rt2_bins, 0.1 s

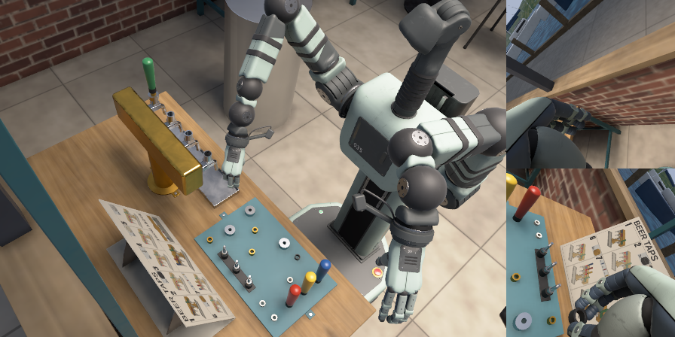R 454 -186 240, -1 0 -100, 76 65 -1, 12, tips 12 27 104, 20 52 106, 6 52 105, -8 35 51. L 498 303 542, 1 0 -100, -66 -75 0, 81, tips 13 10 103, 18 -89 104, 3 -89 105, -11 -90 102. Base. Camera 866 338 1237, -39 -43 -81, -80 60 7

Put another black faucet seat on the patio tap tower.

0 128 111 135 128 128 128 255 128 128 128 128 128 128 128 128 128 128 128 128 128 128 128 128 128 128 0 128 128 128 128 128 128 128 128 128 128 128 128 128 128 128
